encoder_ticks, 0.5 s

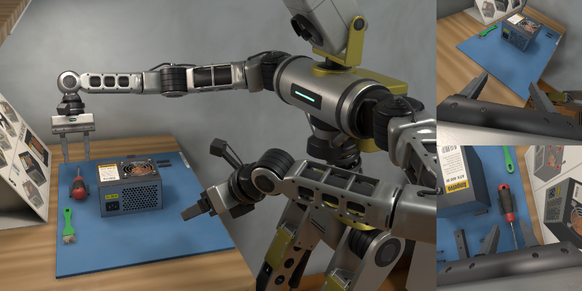R joints 75 39 -58 37 88 -93 94, 584 -360 78, 5 38 -92, 99 -15 0, 43. L joints 75 67 -79 125 -82 43 -20, 405 107 147, 26 -72 -64, -94 -33 0, 88. Torso joints 416. Base. Camera 722 818 612, -40 -83 -40, -91 42 2
2906,2486,1386,2471,3047,992,3121,43,2900,2813,1150,3473,1119,2533,1826,88,416,0,0,2048

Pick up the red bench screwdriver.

2866,2456,1390,2443,3038,1039,3105,43,2900,2813,1150,3473,1119,2533,1826,88,416,0,0,2048
